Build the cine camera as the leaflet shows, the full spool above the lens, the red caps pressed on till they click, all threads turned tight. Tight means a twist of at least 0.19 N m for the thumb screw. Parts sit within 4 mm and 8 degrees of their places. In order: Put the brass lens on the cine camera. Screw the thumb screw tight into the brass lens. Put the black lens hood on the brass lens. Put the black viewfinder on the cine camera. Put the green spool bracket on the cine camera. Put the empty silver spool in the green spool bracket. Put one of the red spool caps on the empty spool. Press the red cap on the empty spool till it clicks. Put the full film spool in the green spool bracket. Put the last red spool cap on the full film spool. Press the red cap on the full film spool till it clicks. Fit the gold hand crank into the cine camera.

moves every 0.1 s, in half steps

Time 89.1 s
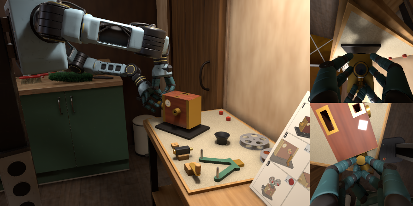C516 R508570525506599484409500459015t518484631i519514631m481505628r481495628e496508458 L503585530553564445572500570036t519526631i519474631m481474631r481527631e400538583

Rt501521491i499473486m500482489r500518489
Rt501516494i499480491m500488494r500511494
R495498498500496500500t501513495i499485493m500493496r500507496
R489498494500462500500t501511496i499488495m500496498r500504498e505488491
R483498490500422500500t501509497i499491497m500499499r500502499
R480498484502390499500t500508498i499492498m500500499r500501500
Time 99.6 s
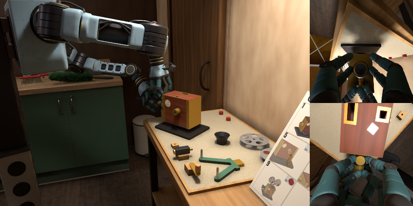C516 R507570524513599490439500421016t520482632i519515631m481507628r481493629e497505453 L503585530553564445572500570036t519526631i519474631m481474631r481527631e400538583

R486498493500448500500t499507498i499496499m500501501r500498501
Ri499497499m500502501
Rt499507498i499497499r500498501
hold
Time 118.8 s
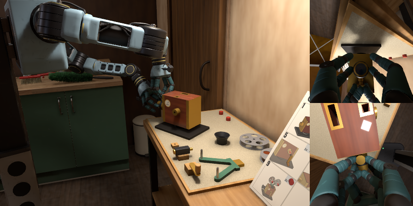C516 R507570525510599487421500439016t519483632i519515631m481506629r481494629e496507457 L502585530553564445572500570036t519526631i519474631m481474631r481527631e400538584

R480498484500382500500i500493498m500500499r500500499
R484498487500410500500t499508497i500494498m500501500r500499500
Rt499507498i501496499m500502501r500498501 Lm500501500
Ri501496499
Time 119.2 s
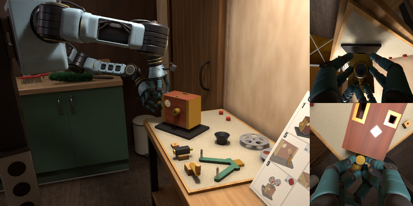C516 R506570523515599493457500410017t520482632i519515632m481508629r481492629e497505451 L502585530553564445572500570036t519526631i519474631m481474631r481527631e400538584

Rt499507498i501496499m500502501r500498501
Ri501496498
Rt499506498i501496498
Rt499512496i501489496m500494498r500506498
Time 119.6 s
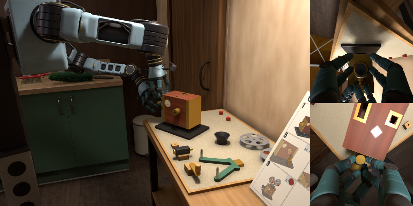C516 R505570523515599493458500409018t520482632i519515631m481509629r481491629e498505451 L502585530553564445572500570036t519526631i519474631m481473631r481527631e400538584

Rt499519492i501479491m500484492r500516492 Lm500502501
R497498503500522500500t499525488i501470484m500475485r500525485
R501498508500560500500i501470484m500478486r500522486
R505498513500598500500i501470483
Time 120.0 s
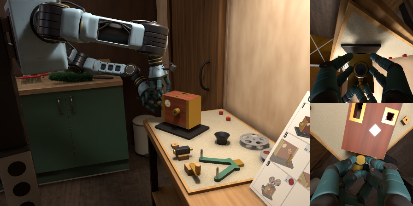C516 R506571524514599491444500417015t519484631i519515631m481505628r481495628e497505452 L502585530553564445572500570036t519526631i519474631m481473632r481527631e400538584

R511498515500622500500i501470483 Lm500502499
R509498511500610500500t500523489i501470483
R505498507500574500500 Lm500502499
hold
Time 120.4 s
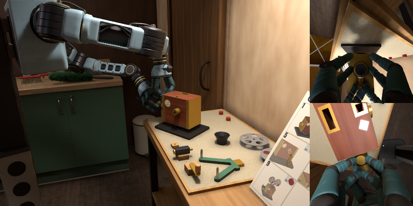C516 R508571525507599485410500457015t518484631i519515631m481505628r481495628e496508458 L502585530553564445572500570036t519526631i519474631m481474631r481527631e400538584

hold
hold
hold
Lm500502499
Rt501521491i501473486m500482489r500518489
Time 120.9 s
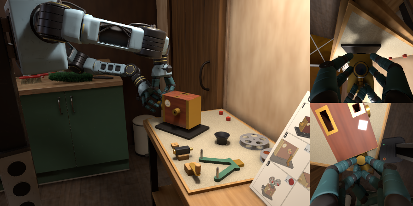C516 R508571525507599485409500459015t517484631i519515631m481505628r481495628e496508458 L502585530553564445572500570036t519526631i519474631m481474631r481527631e400538584

Rt501516494i501480491m500488494r500512494
R493498499500496500500t501513495i501485493m500493496r500507496
R489498494500462500500t501511496i500488495m500496498r500504498
R483498490500422500500t501509497i500491497m500498499r500502499e507486482
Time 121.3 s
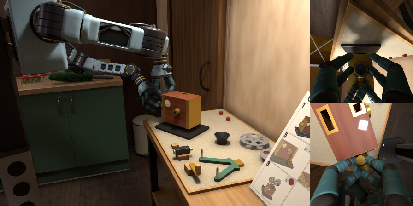C516 R508571525507599485411500455016t518483631i519515631m481506628r481494628e496508458 L502585530553564445572500570036t519526631i519474631m481474631r481527631e400538584

R479498487500390500500t501508498i500492498m500500499r500500499
R480498483500382500500t500507498i500494498m500501500r500499500 Lm500502500
R484498487500410500500i500495498m500502500r500498500
Rt499507498m500502501r500498501
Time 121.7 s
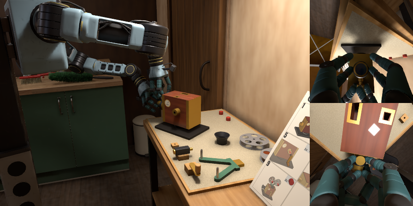C516 R506570523515599492450500413017t520482632i519515631m481508628r481492628e497505452 L502585530553564445572500570036t519526631i519474631m481474631r481527631e400538584

R490498498t499507498i501496499
Rt499506498i501496499m500502501r500498501
Ri501497499
Ri501496499
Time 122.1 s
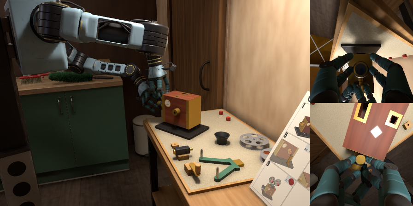C516 R505570523515599493458500409018t519482632i519516631m481509629r481491629e497505451 L502585530553564445572500570036t519526631i519474631m481473631r481527631e400538584

Rt499512496i501489496m500494498r500506498
Rt499519493i501479491m500484492r500516492
R497498503500522500500t499525488i501470483m500475485r500525485
R501498508500560500500i501470483
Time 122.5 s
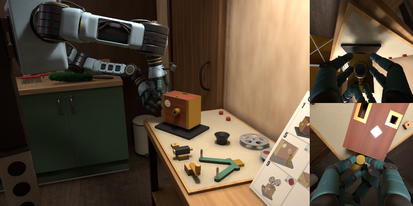C516 R506570523515599493456500410016t519483631i519515631m481505628r481495628e497505451 L502585530553564445572500570036t519526631i519474631m481473631r481527631e400538584

R505498513500598500500i501470483
R510498513500622500500t500523489i501470483
R509498511500610500500i501470483
R505498507500574500500
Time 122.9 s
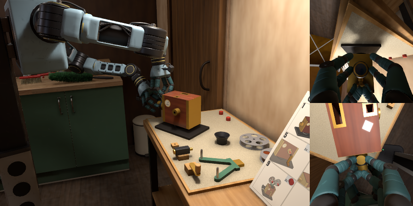C516 R507570525509599486416500446015t517484631i519515631m481505628r481495628e496507457 L502585530553564445572500570036t519526631i519474631m481474631r481527631e400538584

R499498503500538500500
hold
R496498500
hold
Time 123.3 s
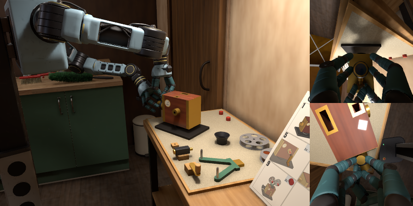C516 R508571525506599485409500460015t517484631i519515631m481505628r481495628e496508458 L502585530553564445572500570036t519526631i519474631m481474631r481527631e400538584

Rt501521491i500473486m500482490r500518490
Rt501516494i500480491m500489494r500511494
R493498499500496500500t501513496i500484494m500493497r500507497
R489498494500462500500t501511496i500488495m500496498r500504498
R483498490500422500500t501509497i500491497m500498500r500501500e508486477
R480498484500390500500t501508497i500493497m500499500r500500499 Lm500503500
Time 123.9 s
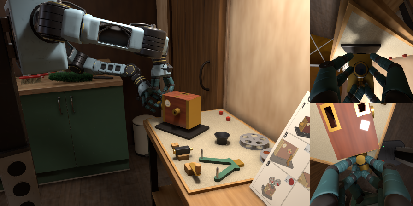C516 R507570525508599485413500451016t518483631i519515631m481506628r481494628e496508457 L502585530553564445572500570036t519526631i519474631m481474631r481527631e400538584

R480498483500382500500t500507498i499494498m500501501r500499501
R486498487500410500500i499495498m500502500r500499500
R486498493500448500500t499507498i500496499r500498501
Rt499507498m500502500 Lm500502500
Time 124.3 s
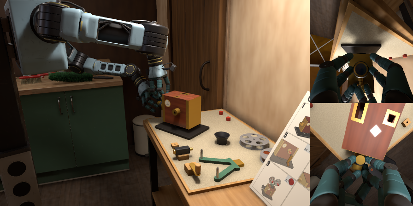C516 R506570523515599492453500412017t519482632i519515631m481508629r481492629e497505451 L502585530553564445572500570036t519526631i519474631m481474631r481527631e400538584

R493500499i500497499
Rt499506498m500502501r500498501
hold
Rt499512496i500490497m500494498r500506498
R496500500t500519492i500479491m500484492r500516492
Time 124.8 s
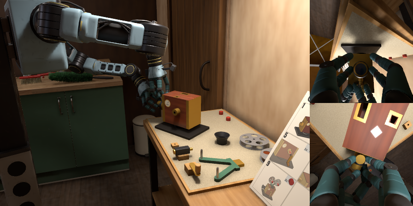C516 R505570523515599493458500409017t519482632i519515631m481509629r481491630e497505451 L502585530553564445572500570036t519526631i519474631m481474631r481527631e400538584

R497500503500522500500t500525488i500470484m500475485r500525485
R501500508500560500500i500470483
R507498512500598500500 Lm500502499
R512498512500622500500
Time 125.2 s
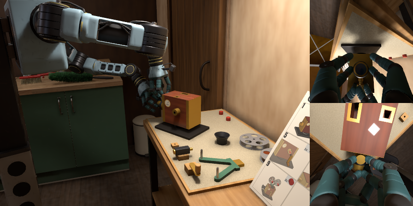C516 R506571524513599489438500422015t519484631i519515631m481505628r481495628e497506454 L502585530553564445572500570036t519526631i519474631m481474631r481527631e400538584

R511498511500610500500
R507498506500574500500
R501498502500538500500
hold
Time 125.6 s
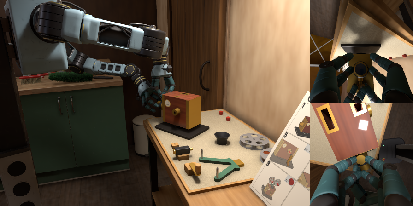C516 R508571525507599485410499457015t518484631i519515631m481505628r481495628e496508458 L502585530553564445572500570036t519526631i519474631m481474631r481527631e400538584

hold
hold
Rt500521491i500473486m500482490r500518489
R494498496500496500500t500516494i500480491m500489494r500512494
R489498494500462500500t500513496i500485494m500493497r500507497e504490490
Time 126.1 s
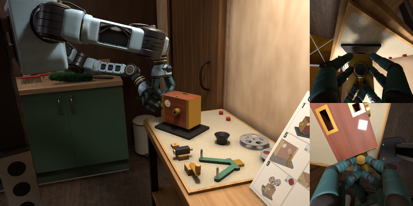C516 R508570525506599485409499458015t518483631i519515631m481505628r481494628e496508458 L502585530553564445572500570036t519526631i519474631m481474631r481527631e400538584

R483498490500422500500t501511496i500488495m500496498r500504498e507486482
R480500484500390500500t501509497i500491497m500499499r500502499e510482467 Lm500501500
R481500482500382500500t500508498i500493498m500501500r500500499
R485500485500410500500t499508498i500494498r500499500
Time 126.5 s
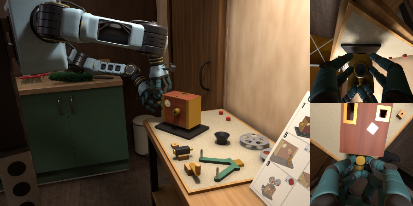C516 R506571524513599489438500421017t520482631i519515631m481507628r481493629e497506453 L502585530553564445572500570036t519526631i519474631m481474631r481527631e400538584

R488498492500448500500t499507498i500495499m500501501r500498501
Ri500496499m500502501
Rt499507498i500497499r500498501
hold
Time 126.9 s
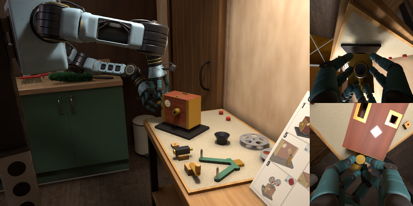C516 R505570523515599493458500409018t519482632i519515631m481509629r481491630e498505451 L502585530553564445572500570036t519526631i519474631m481474631r481527631e400538584

Rm500502501
Rt499512495i500490496m500494497r500506497
R496500500t499519492i501479491m500484492r500516492
R499500503500522500500t499525488i501470484m500475485r500525485
R501498508500560500500i501470483r500522486 Lm500501501
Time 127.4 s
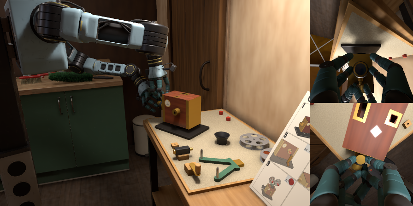C516 R506571523515599492454500411015t519483631i519514631m481505628r481495628e497505451 L502585530553564445572500570036t519526631i519474631m481474631r481527631e400538584

R507498512500598500500
R513498514500622500500m500479487
R511498511500610500500r500521487 Lm500501500
R505498507500574500500
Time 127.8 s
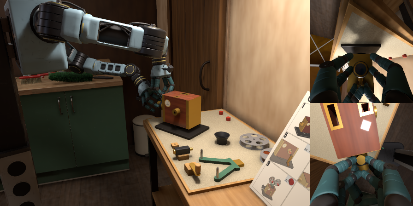C516 R507571525507599485413499451015t518484631i519515631m481505628r481495628e496507457 L502585530553564445572500570036t519526631i519474631m481474632r481527631e400538584

R501498502
hold
Lm500501499
hold
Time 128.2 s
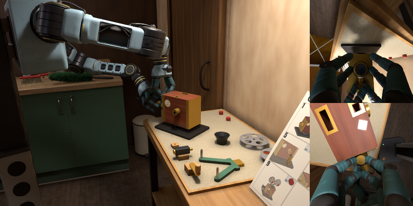C516 R508571525506599484409499459015t517484631i519515631m481505628r481495628e496508458 L502585530553564445572500570036t519526631i519474631m481474631r481527631e400538584

Rt501521491i500473486m500482489r500518489
Rt501516494i500480491m500489494r500511494
R495498498500496500500t501513496i500485494m500493497r500507497
R489498494500462500500t501511496i500488495m500496498r500504498
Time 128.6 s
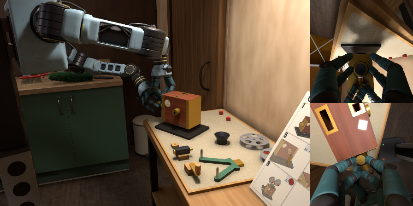C516 R508571525506599485409499458016t518483631i519515631m481506628r481494628e496508458 L502585530553564445572500570036t519526631i519474631m481474631r481527631e400538584

R483498490502422499500t501509497i500491496m500498499r500502499
R480498484501390497500t501508498i500493498m500500499r500500499e510484463
R481498482501382497500t500507498i500494498m500501500r500499500e511482459
R485498485500410500500i500495499m500502501r500498501
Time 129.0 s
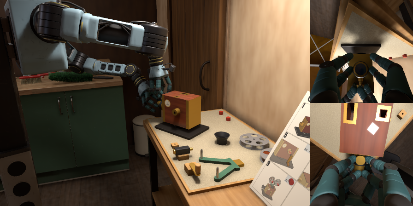C516 R506571523515599491445501417017t520482632i519515631m481507628r481493628e497506453 L502585530553564445572500570036t519526631i519474631m481474631r481527631e400538584

Rt499507498
Ri500496499m500502501r500498501
R493500499500494500500t499506498i500496499
Ri500497499
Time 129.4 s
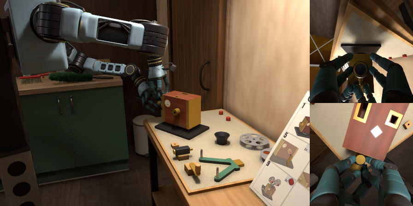C516 R505570523515599493458500409018t519482632i519516632m481509629r481491629e498505451 L502585530553564445572500570036t519526631i519474631m481474631r481527631e400538584

Rm500501501
Rr500499500
Rt499512496i500490496m500494498r500506498
R496500500t499519492i500479490m500484491r500516492
R499500503498522501500t499525488i500470483m500475484r500525485 Lm500501501
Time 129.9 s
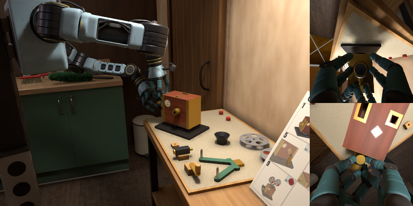C516 R505571523516599493458501409016t519483631i519515631m481506629r481494628e497505451 L502585530553564445572500570036t519526631i519474631m481474631r481527631e400538584

R503500507498562501500m500478486
R507498512498600501500i500470484
R512498512500622500500t500523489 Lm500502500
R511498511500610500500t501523489
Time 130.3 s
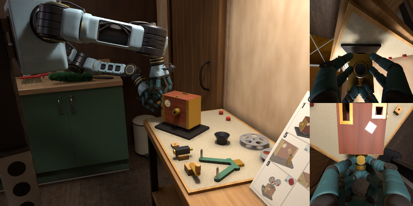C516 R507571525511599487425499434015t517484631i519515631m481505628r481495628e496507455 L502585530553564445572500570036t519526631i519474631m481473632r481527631e400538584

R505498507500574500500
hold
R497498499
hold
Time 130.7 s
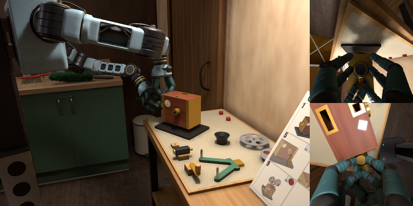C516 R508571525506599484409499459015t518484631i519515631m481505628r481495628e496508458 L502585530553564445572500570036t519526631i519474631m481474632r481527631e400538584

Lm500502499
Rt501520491i500473486m500482490r500518490
Rt501516494i499479491m500488494r500511494
R495498498500498500500t501513496i499484494m500493497r500507497 Lm500501499
R490498496500470500500t501510496i499488495m500496498r500504498
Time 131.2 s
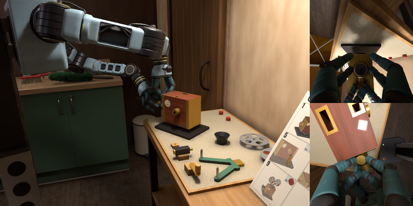C516 R508571525506599484409499459016t518483631i519515631m481506628r481495628e496508458 L502585530553564445572500570036t519526631i519474631m481474631r481527631e400538584

R485498491500436500500t501509497i499490496m500498499r500501499e506488484
R482498488502410499500t501508498i499492497m500500499r500499500
R483498485502404499500t500507498i499494498m500501500
R486498488500426500500i499495498m500502501r500499501
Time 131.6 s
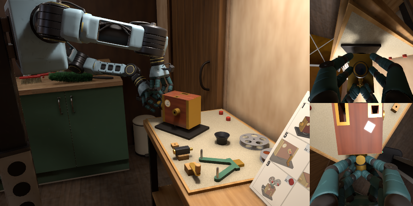C516 R506571524512599489432500427017t519482632i519515631m481507628r481493628e497506454 L502585530553564445572500570036t519526631i519474631m481474631r481527631e400538584

Rt499507498i499496499r500498501 Lm500502500
Rt499507498i499497499m500502501
Ri499497499
Rt499506498i499497499r500498500 Lm500502501
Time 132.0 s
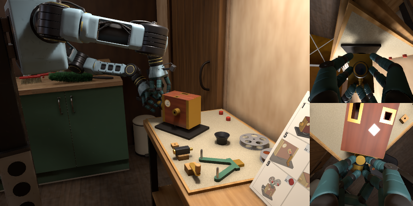C516 R506571523514599491446500416018t519482632i519516631m481509629r481491629e497506452 L502585530553564445572500570036t519526631i519474631m481474631r481527631e400538584

Ri499497499
Ri499497499m500501500
R492500501i499497499
Ri499497499
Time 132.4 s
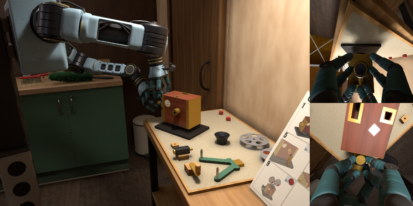C516 R506571523514599491446500416018t519482632i519516631m481510629r481490629e497506452 L502585530553564445572500570036t519526631i519474631m481474632r481527631e400538584

hold
Rr500500501
Lm500502499
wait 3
R496500500
hold
hold
R495498498
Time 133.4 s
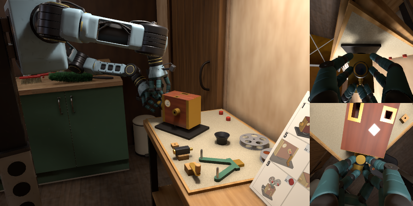C516 R506571524514599491446500416018t519482631i519516631m481510629r481490630e497506453 L502585530553564445572500570036t519526631i519474631m481474631r481527631e400538584

hold
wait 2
Rt500511497i500490497m500494498r500507497
R497500499502506499500t500518493i500479491m500484492r500517491
R501500502502534499500t500525488i500470484m500475485r500526484
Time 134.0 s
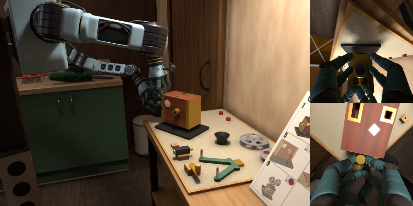C516 R506571524514599491446500416016t519483631i519515631m481506628r481494628e497506453 L502585530553564445572500570036t519526631i519474631m481474631r481527631e400538584

R505500507502568499500i500470483r500522486
R508498509500594500500
R510498509500602500500t500523489m500479487
R507498506500578500500
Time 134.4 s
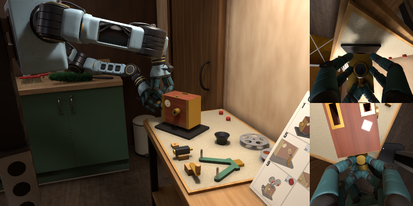C516 R507571525509599486418500443015t518484631i519515631m481505628r481495628e496508456 L502585530553564445572500570036t519526631i519474631m481474631r481527631e400538584

hold
hold
hold
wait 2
Rt501518492i499477489m500486492r500514492
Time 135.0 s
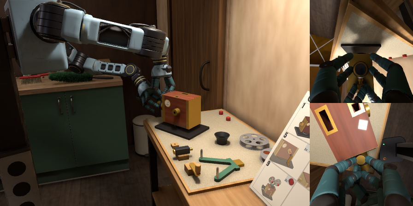C516 R508571525507599485408500460015t518484631i519515631m481505628r481495628e496508458 L502585530553564445572500570036t519526631i519474631m481474631r481527631e400538584

R495498498500496500500t501514495i499482493m500491496r500509496
R489498494500462500500t501512496i499487495m500495498r500505498
R483498490499422498500t501510497i499490496m500497499r500502499e507486482
R480500484499390498500t501509497i499492497m500499500r500501500
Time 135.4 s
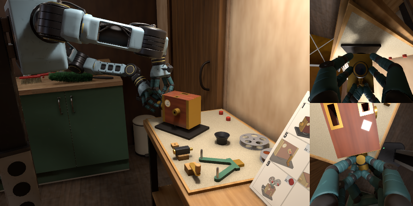C516 R507571525511599487421501439016t519483631i519515631m481506628r481494628e496508456 L502585530553564445572500570036t519526631i519474631m481474631r481527631e400538584

R481500482499382498500t500508498i499493498m500501500r500499500
R485498485500410500500t499507497i499495498r500499500
R488498492t499507498i499496499m500502501r500498501
Ri499496499 Lm500501500
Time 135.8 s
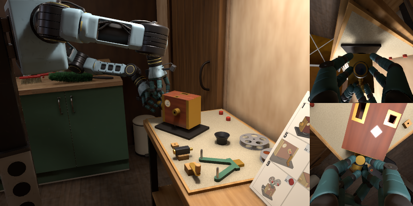C516 R506571523516599493455501411017t520482632i519515631m481508629r481492629e497505451 L502585530553564445572500570036t519526631i519474631m481474631r481527631e400538584

Rt499507498i499497499m500502501r500498501
hold
hold
Rt499512496i500490496m500494497r500506497
R494500502498506501500t499519493i500479491m500484492r500516492 Lm500502500
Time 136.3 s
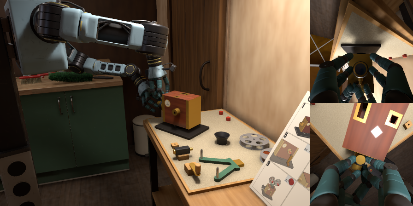C516 R505571523516599493458501409017t519482632i519515631m481507629r481493629e497505451 L502585530553564445572500570036t519526631i519474631m481473631r481527631e400538584

R499498507498540501500t499525488i500470484m500475485r500525485
R503498512499580503500i500470483r500522486
R508498514501612502500
R510498513500622500500m500479487
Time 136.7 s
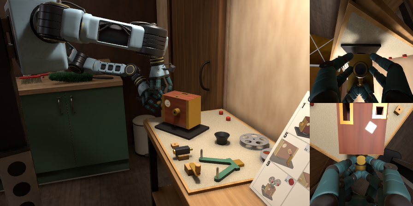C516 R507571525511599487426500433015t518484631i519515631m481505628r481495628e497507455 L502585530553564445572500570036t519526631i519474631m481473631r481527631e400538584

R506498508500594500500i500469483
hold
hold
hold
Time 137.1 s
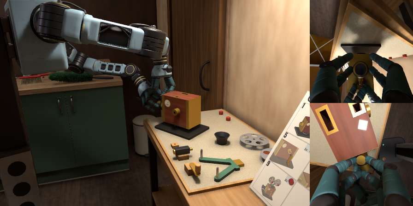C516 R508571525506599485409499459015t518484631i519515631m481505628r481495628e496508458 L502585530553564445572500570036t519526631i519474631m481473631r481527631e400538584

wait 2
Rt501518492i499476489m500486492r500514492
R493498499500498500500t501514494i499482492m500491495r500509495
R487498495500464500500t501511496i499486495m500495498r500505498e504490494
R483498490500424500500t501510497i499489496m500498499r500503499
R479498485502390499500t501509498i499492498m500499500r500501500
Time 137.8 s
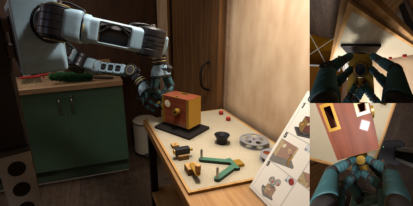C516 R507571525509599486416500445016t519483631i519515631m481506628r481494628e496507457 L502585530553564445572500570036t519526631i519474631m481473631r481527631e400538584

R480498483500382500500t500508498i499494498m500501500r500499500
R484498487500410500500t499508497i499495498m500501500r500499500
R489500494500448500500t499507498i499496499m500502501r500498501
R488500498i499497499 Lm500503500
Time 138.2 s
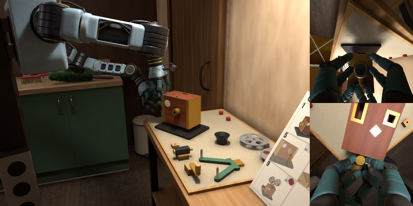C516 R506571523515599493455500410017t520482632i519515631m481508629r481492629e497506451 L502585530553564445572500570036t519526631i519474631m481474631r481527631e400538584

Rt499507498i499497499m500502501r500498501
Ri499497499
Rt499506498
Rt499512495i499490496m500494497r500506497
Rt499519492i500479491m500484492r500516492
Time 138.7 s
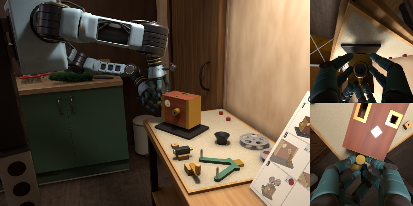C516 R505571523516599493458500409017t519482632i519515631m481509629r481491630e497506451 L502585530553564445572500570036t519526631i519474631m481474631r481527631e400538584

R497500503500522500500t499525488i500470484m500475485r500525485
R501498508500562500500m500478486 Lm500503499
R505498513500600500500
R511498515498622501500i500470484
